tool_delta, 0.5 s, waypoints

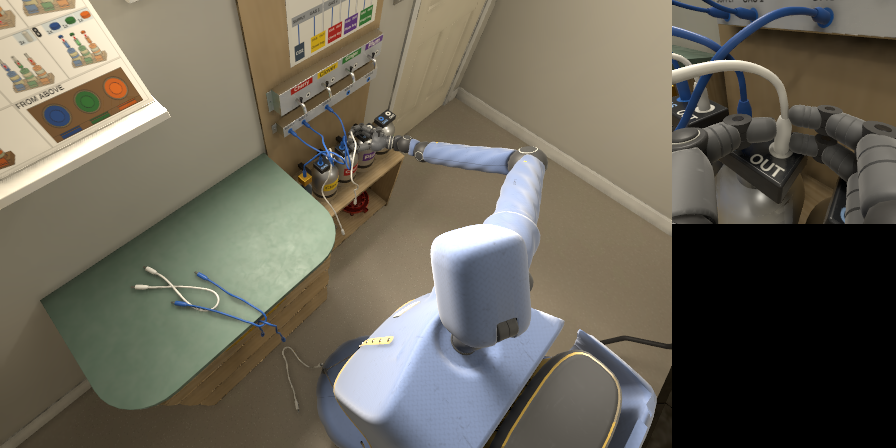R 116 1157 1087, -96 13 23, 23 -3 97, 9, tips 0 -18 158, 15 13 160, -15 15 160. Base. Camera 1950, 4 88 48, 100 -5 0

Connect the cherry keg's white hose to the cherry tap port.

R497500499500500500520t500492501i500511501m500513500 B500500500
